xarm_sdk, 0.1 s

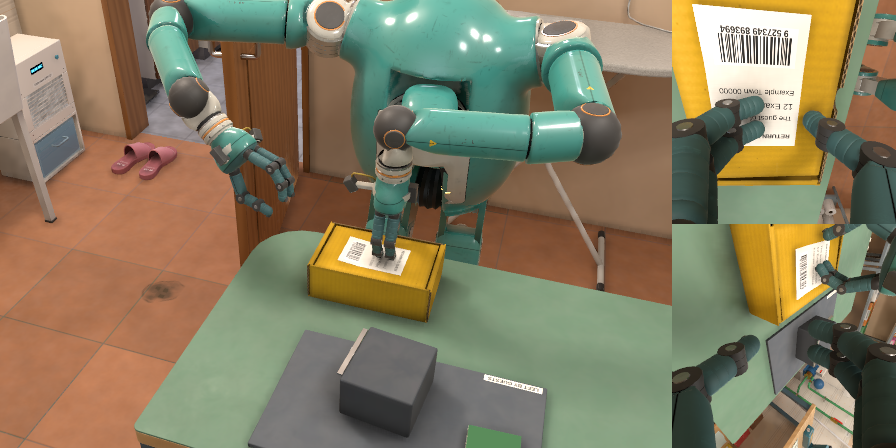R 452 -199 154, 22 75 -62, 0 64 77, 39, tips 0 -29 146, 12 28 146, -12 28 146. L 423 5 90, -4 0 -100, -100 0 4, 32, tips 0 25 146, 12 -24 147, -12 -24 147. Base. Camera 1378 205 844, -77 -24 -59, -31 95 1
right.set_servo_cartesian([451.7, -199.5, 154.4, 128.9, 8.1, 170.3])
right.set_gripper_position(266)
right.move_thumb(0.0, -28.9, 145.6)
right.move_index(11.5, 27.7, 146.4)
right.move_middle(-11.5, 27.5, 146.4)
left.set_servo_cartesian([422.8, 5.4, 90.0, 177.6, 0.1, -89.7])
left.set_gripper_position(213)
left.move_thumb(0.0, 24.6, 145.6)
left.move_index(11.5, -24.3, 146.7)
left.move_middle(-11.5, -24.0, 146.8)
base.move(0.0, 0.0, 0.0)

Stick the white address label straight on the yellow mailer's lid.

right.set_servo_cartesian([453.1, -206.6, 156.4, 129.0, 7.9, 170.3])
right.set_gripper_position(268)
right.move_thumb(0.0, -29.1, 145.5)
right.move_index(11.5, 27.4, 146.3)
right.move_middle(-11.5, 27.2, 146.1)
left.set_servo_cartesian([423.1, 7.2, 83.9, 176.9, 0.3, -89.5])
left.set_gripper_position(245)
left.move_thumb(0.0, 24.9, 145.6)
left.move_index(11.5, -29.6, 147.7)
left.move_middle(-11.5, -27.4, 147.7)
base.move(0.1, 0.0, 0.0)
